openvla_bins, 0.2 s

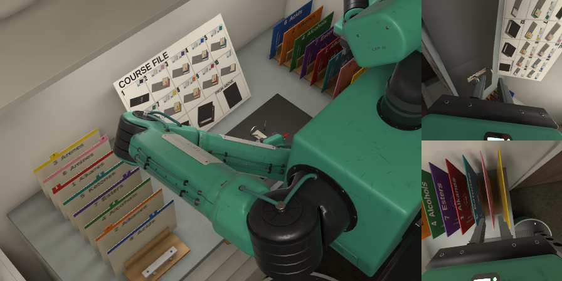R 431 -268 1510, 18 44 88, 71 56 -42, 29. L 141 21 1338, -28 -19 94, -34 -90 -29, 28. Base. Camera 2086, 0 -61 -79

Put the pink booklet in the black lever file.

128 134 139 128 128 128 68 128 128 128 128 128 128 65 128 128 128
